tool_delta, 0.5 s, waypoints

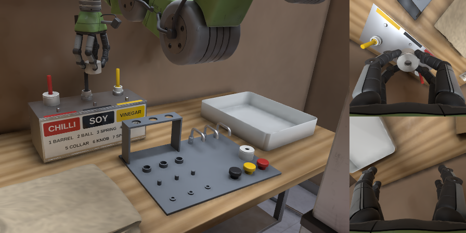R 73 244 1233, 0 100 0, -98 0 -22, 126, tips 18 -74 147, 18 74 147, -18 74 147, -18 -74 147. L -227 228 902, 1 100 -1, -31 0 -95, 25, tips 19 21 145, 18 -20 145, -18 -21 146, -18 21 145. Base. Camera 501, 3 39 92, 100 -6 0

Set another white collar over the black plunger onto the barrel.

R500500500500500500500 L452470501501498484486t499482493i500527488m500528488r500472488 B500500500
